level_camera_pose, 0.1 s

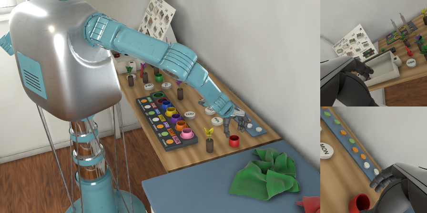R 224 917 1279, 0 100 0, 83 0 56, 52, tips 15 13 124, 22 79 125, 4 80 125. L -460 707 1916, 0 100 0, -72 0 -69, 96, tips 15 12 123, 21 -106 124, 4 -106 125. Base. Camera 983, -4 52 85, 100 8 0
R556729570500600500583500556052t500500500i500500500m500500500 L385677729500600500428500431096t500500500i500500500m500500500 B500500500

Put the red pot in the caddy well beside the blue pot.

R556734570500600500583500556048t501504500i499497500m500497500
